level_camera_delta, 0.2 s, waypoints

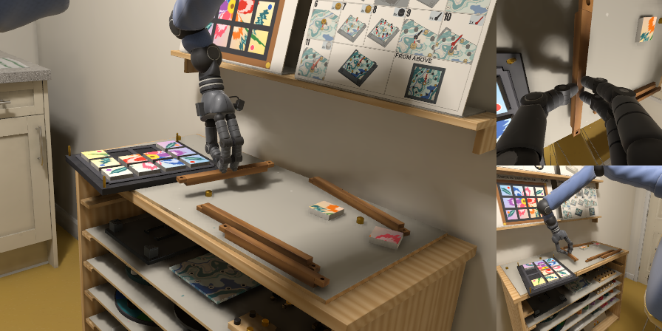R -28 421 1214, 24 90 -36, 49 -43 -76, 3, tips 0 -13 176, 15 12 179, -15 12 179. Base. Camera 493, 2 33 94, 100 -7 0

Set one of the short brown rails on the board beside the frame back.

R490510525496486498497t500508496i500491496m500489496 B500500500
